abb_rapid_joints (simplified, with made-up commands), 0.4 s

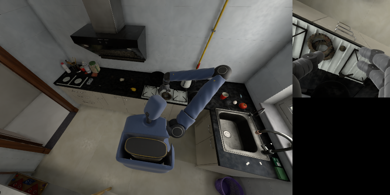R joints 137 34 -122 132 -61 17 76, 599 -127 1095, 15 4 -99, -30 95 -1, 70, tips 0 -47 177, 15 45 178, -15 45 178. Torso joints 658. Base. Camera -247 -57 2133, 58 11 -81, 14 -99 -4
MoveAbsJ [137.0,33.7,-122.1,131.7,-60.6,17.5,76.5], v10, fine, tool0;
g_MoveTo 69.6;
Set_thumb [0.0,-46.9,176.5];
Set_index [15.2,45.2,177.9];
Set_middle [-15.2,45.2,177.9];
Set_torso [657.8];
Set_base [0.0,0.0,0.0];

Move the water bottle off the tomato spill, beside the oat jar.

g_MoveTo 70.5;
Set_thumb [0.0,-46.9,176.7];
Set_index [15.2,46.0,177.9];
Set_middle [-15.2,46.0,177.9];
Set_base [0.5,96.1,-1.4];
